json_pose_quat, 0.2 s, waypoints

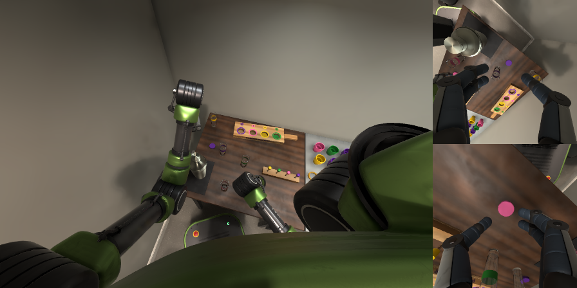R 242 -240 65, 0 0 -100, -16 99 -1, 45, tips 0 -31 145, 12 30 147, -12 30 147. L 544 -40 322, 0 0 -100, 100 0 0, 56, tips 0 37 146, 12 -35 146, -12 -35 146. Base. Head -15 60. Camera 96 -19 885, 48 -13 -87, -27 -96 0
{"right": {"position": [0.242, -0.240, 0.065], "rotation": [0.001, -0.080, 0.997, -0.002], "gripper": 0.045, "thumb": [0.000, -0.031, 0.145], "index": [0.012, 0.030, 0.147], "middle": [-0.012, 0.030, 0.147]}, "left": {"position": [0.544, -0.040, 0.322], "rotation": [0.002, 0.707, 0.707, 0.001], "gripper": 0.056, "thumb": [0.000, 0.037, 0.146], "index": [0.012, -0.035, 0.146], "middle": [-0.012, -0.035, 0.146]}, "base": [0.000, 0.000, 0.000], "head": [-0.269, 1.047]}

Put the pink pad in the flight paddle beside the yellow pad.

{"right": {"position": [0.242, -0.239, 0.049], "thumb": [0.000, -0.032, 0.145], "index": [0.012, 0.031, 0.146], "middle": [-0.012, 0.031, 0.147]}, "left": {"thumb": [0.000, 0.037, 0.145], "index": [0.012, -0.036, 0.146], "middle": [-0.012, -0.036, 0.146]}}
